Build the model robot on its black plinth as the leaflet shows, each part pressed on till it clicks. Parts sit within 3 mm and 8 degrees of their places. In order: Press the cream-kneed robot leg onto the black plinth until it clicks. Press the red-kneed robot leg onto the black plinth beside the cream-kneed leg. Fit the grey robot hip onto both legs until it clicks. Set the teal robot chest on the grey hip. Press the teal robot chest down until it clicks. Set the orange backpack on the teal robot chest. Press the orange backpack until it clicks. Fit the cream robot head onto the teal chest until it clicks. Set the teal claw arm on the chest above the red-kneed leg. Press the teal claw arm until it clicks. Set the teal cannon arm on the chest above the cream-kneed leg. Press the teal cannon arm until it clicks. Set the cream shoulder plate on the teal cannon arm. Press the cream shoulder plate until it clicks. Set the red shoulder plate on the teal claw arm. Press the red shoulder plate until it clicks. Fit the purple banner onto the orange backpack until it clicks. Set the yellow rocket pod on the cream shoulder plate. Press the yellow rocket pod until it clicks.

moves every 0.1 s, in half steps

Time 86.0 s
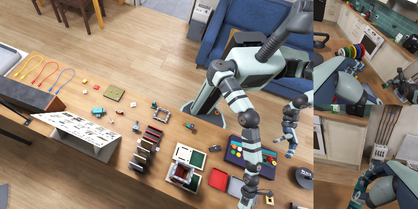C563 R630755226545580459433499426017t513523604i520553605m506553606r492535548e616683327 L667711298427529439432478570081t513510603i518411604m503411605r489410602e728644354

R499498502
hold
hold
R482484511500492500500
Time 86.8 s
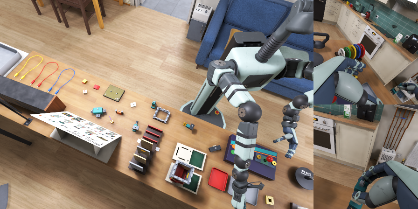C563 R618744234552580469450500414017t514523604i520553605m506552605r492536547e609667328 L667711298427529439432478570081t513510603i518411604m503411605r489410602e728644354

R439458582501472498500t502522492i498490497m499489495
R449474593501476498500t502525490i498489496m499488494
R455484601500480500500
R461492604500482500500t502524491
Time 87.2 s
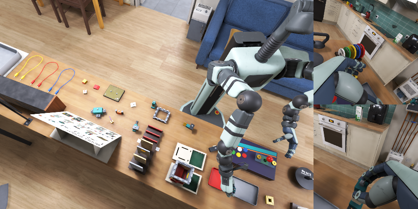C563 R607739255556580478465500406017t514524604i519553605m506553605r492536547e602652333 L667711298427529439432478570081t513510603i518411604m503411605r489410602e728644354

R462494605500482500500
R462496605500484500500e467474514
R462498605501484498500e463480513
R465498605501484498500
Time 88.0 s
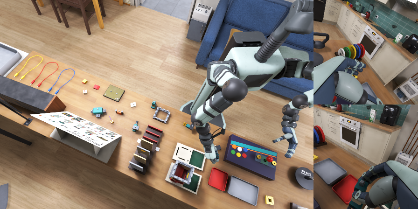C563 R593739293560580491484500401017t514524604i519553605m506552605r492536547e584642339 L667711298427529439432478570081t513510603i518411604m503411605r489410602e728644355

R498500511500498500500
Rt500517494i499493497m499491496
Rt500517495i499493498
hold
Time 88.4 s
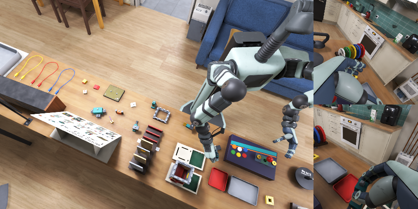C563 R593739294560580491485500401017t514523604i519553605m505553605r492536547e583642340 L667711298427529439432478570081t513510603i518411604m503411605r489410602e728644354

hold
L499498504
R503498503
hold
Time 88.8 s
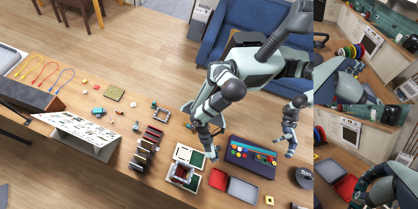C563 R593739294560580491485500401017t513523604i519553605m505553605r492536547e583642340 L667711298427529439432478570081t513510603i518411604m503411605r489410602e728644354

hold
hold
B499498499
B496493496
B493486491
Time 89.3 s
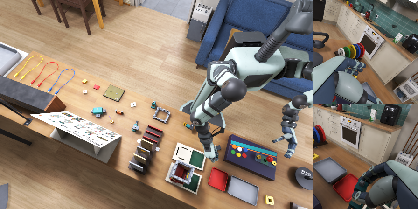C563 R592739294559580491484500401017t513523604i519553605m505553605r492536547e581642340 L666711298426529439433478571081t513510603i518411604m503411605r489410602e726644355

B489478486
B485471481
B481464477
B478458474
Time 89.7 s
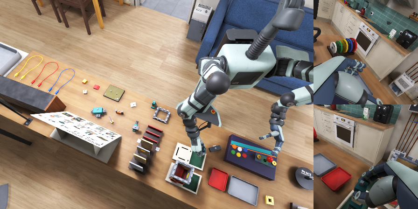C563 R573739303559580487479500402017t513523604i519553605m505553605r492536547e564642349 L647711302423529443437478574081t513510603i518411604m503411605r489410602e710644355

B475453471
B472449468
B470445465
B468442463
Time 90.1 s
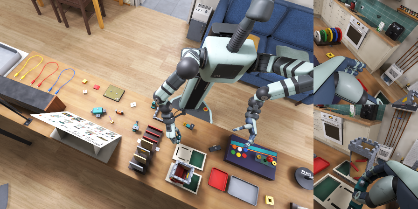C563 R539739320557580482469500405017t513523604i519553605m505553605r492536547e535642368 L612711313418529451444478580081t513510603i518411604m503411605r489410602e681644360

B467440462
B466439461
B466439461
B467440461
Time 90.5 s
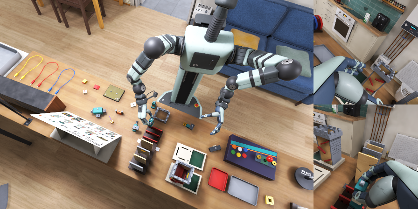C563 R505739343555580476460500408017t513523604i519553605m505553605r492536547e502642394 L577711328413529459453478585081t513510603i518411604m503411605r489410602e646644369

B468441462
B469443464
B471446466
B473451468
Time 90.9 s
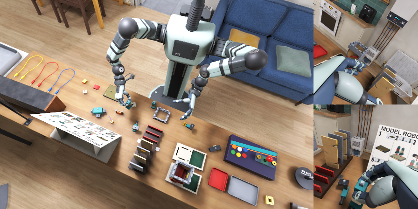C563 R466739375552580469449500414017t513523604i519553605m505553605r492536547e475642422 L536711351409529471464478591081t513510603i518411604m503411605r489410602e614644381

B476455471
R506498500 B479461475
B483467479
B486474484
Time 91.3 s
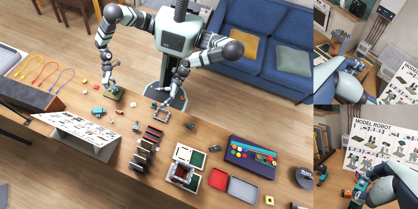C563 R445739398549580465442500419017t513523604i519553605m505553605r492536547e457642443 L513711369407529478471478593081t513510603i518411604m503411605r489410602e593644391

B490480488
B494488492
hold
hold
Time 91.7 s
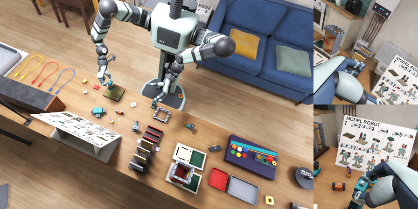C563 R439739405548580464440500420017t513523604i519553605m505553605r492536547e452642450 L505711374406529480473478594081t513510603i518411604m503411605r489410602e587644395

Rt499517494
hold
hold
hold
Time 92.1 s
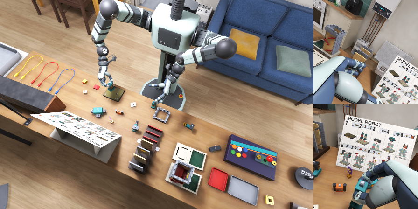C563 R439739404548580464440500420017t512523604i519553605m505553605r492536547e452642450 L506711373406529480473478594081t513510603i518411604m503411605r489410602e586644395

hold
hold
hold
R493512515500494500500
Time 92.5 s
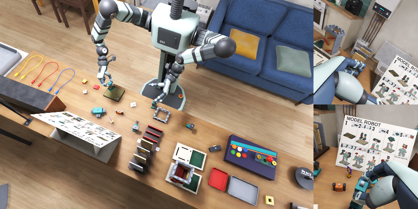C563 R439739405548580464440500420017t512523604i519553605m505553605r492536547e452642450 L506711374406529480473478594081t513510603i518411604m503411605r489410602e586644395

R481530531500484500500
R467548548497476500500
R460560558497472500500
R468560549500476500500t502517495 L499498504
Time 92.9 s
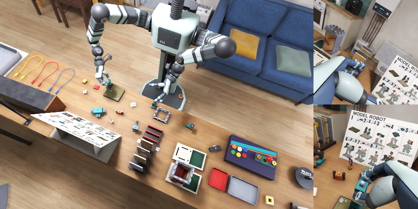C563 R434747412552580470451499413017t512523604i519553605m505553605r492536547e437653455 L506711374406529480473478594081t513510603i518411604m503411605r489410602e586644395

R481552534500484500500
R497540516500492500500
R505530504
R506516500
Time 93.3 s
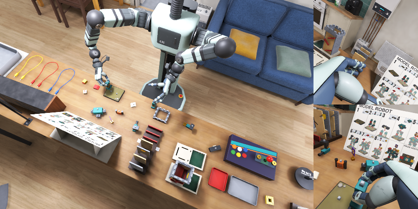C563 R430759418555580476460500408017t513523604i519553605m505553605r492536547e430663456 L506711374406529480473478594081t513510603i518411604m503411605r489410602e586644395

R503504500499500502500
R502498501
hold
hold
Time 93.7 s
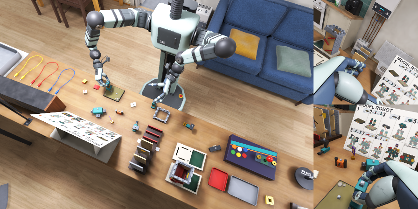C563 R430760418555580475460499408017t513523604i519553605m505553605r492536547e430664456 L506711374406529480473478594081t513510603i518411604m503411605r489410602e586644395

hold
R504498498
hold
hold
hold
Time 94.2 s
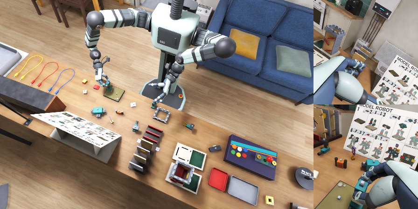C563 R430760418555580475460499408017t513523604i519553605m505553605r492536547e430664456 L506711374406529480473478594081t513510603i518411604m503411605r489410602e586644395

R506508500501500498500
R510518498
R508522497503500500500
R508520497503500500500
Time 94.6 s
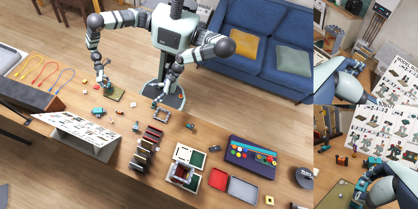C563 R431763417556580476460500408017t513523604i519553605m505553605r492536547e430667455 L506711374406529480473478594081t513510603i518411604m503411605r489410602e586644395

R507514498
R506508500
hold
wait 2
R503500500
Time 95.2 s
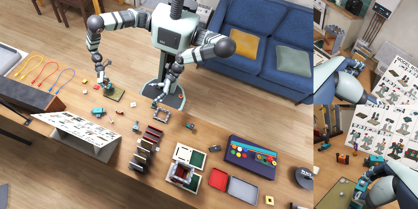C563 R432766417556580477460501408017t513523604i519553605m505553605r492536547e430669454 L506711374406529480473478594081t513510603i518411604m503411605r489410602e586644395

R503502500
R502504501
R502506501
R502508501
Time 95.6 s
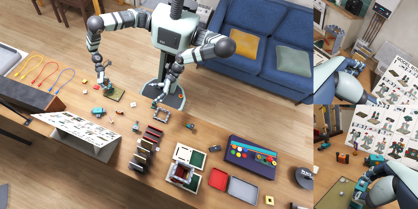C563 R432767417556580477460501408017t513523604i519553605m505553605r492536547e429670454 L506711374406529480473478594081t513510603i518411604m503411605r489410602e586644395

R503508503
R503508503
R503508500
R503506500
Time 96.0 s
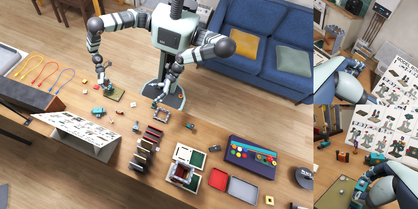C563 R432769417556580477460501408017t514523604i519553605m505552605r492536547e429672454 L506711374406529480473478594081t513510603i518411604m503411605r489410602e586644395

Rt501519494i499492497
Rt501521493i499491497m500490496
Rt501524491i499490496m500489495
Rt501525491i499489496m499488495
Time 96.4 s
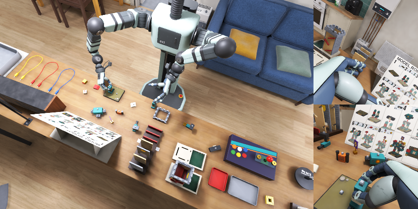C563 R432769417556580477460501408017t514523604i519553605m506552605r492536547e429672454 L506711374406529480473478594081t513510603i518411604m503411605r489410602e586644395

R503504503501496498500
R502506504501490498500t500524491
R502510504502490501500
R502512504502494501500
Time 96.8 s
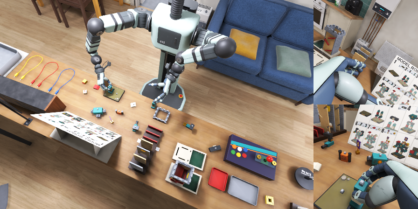C563 R432769417557579479465501406017t515523604i520553605m504552605r492536547e429673454 L506711374406529480473478594081t513510603i518411604m503411605r489410602e586644395

R502514504502496501500
hold
R500512506
hold
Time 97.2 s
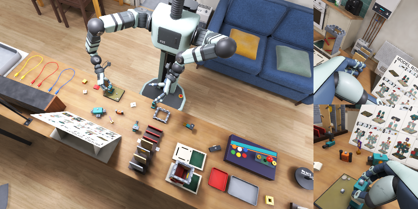C563 R432770417558579480467501406016t516523604i520553605m504552605r492536547e429674454 L506711374406529480473478594081t513510603i518411604m503411605r489410602e586644395

Rt497524491m500489496
R500514506503498500500t498530487i498486495m500487494
R499518507503492500500t498531486i498485495m500486494
R499520507502492501500i498485494
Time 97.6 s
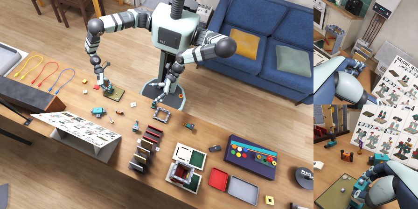C563 R432770417559579482470501405016t516524604i520553605m505552604r492536547e428674454 L506711374406529480473478594081t513510603i518411604m503411605r489410602e586644395

Rt501531486m499485493
hold
hold
hold
R503510505
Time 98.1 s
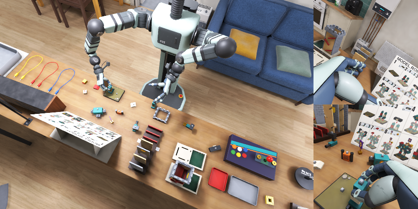C563 R432770417559579482471500404016t518524604i521553605m504551604r492536547e428675454 L506711374406529480473478594081t513510603i518411604m503411605r489410602e586644395

R503502503
R503496500
R503490500
R503490500
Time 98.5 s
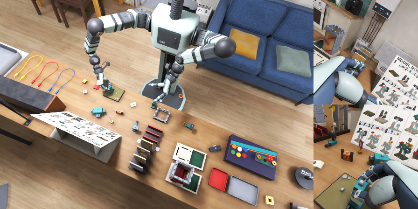C563 R432769417558580483470502405016t516523604i521553605m504551605r492536547e429673454 L506711374406529480473478594081t513510603i518411604m503411605r489410602e586644395

hold
R504492501500498500500
R504492501
Rt503532485
hold
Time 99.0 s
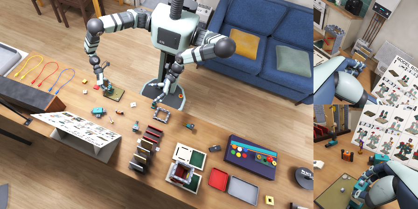C563 R432769416558580484471502404016t515524604i521553605m504551605r492536547e429673454 L506711374406529480473478594081t513510603i518411604m503411605r489410602e586644395

Lr500501500
Li501500500m501500500r500517501
Li502500500r501544490
Lm502500500r502553464
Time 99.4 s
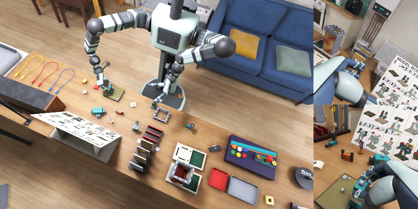C563 R432769416558580484471502404016t515524604i521553605m504551605r492536547e429673454 L506711374406529480473478594081t513510603i519411604m504411605r490431602e586644395

Lr502536457
hold
hold
Lr500500495
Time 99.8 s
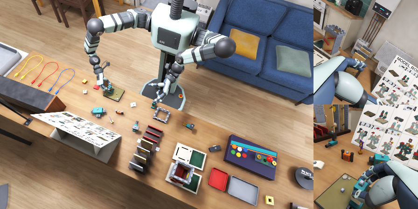C563 R432769416558580484471502404016t515524604i521553605m504551605r492536547e429673454 L506711374406529480473478594081t513511603i520411604m505411605r492467560e586644395

R503498503 Lr500499496
hold
R504496501t504532485
hold
Rt504528488i497487496m500487494 Lt500499500i500504501m500501500
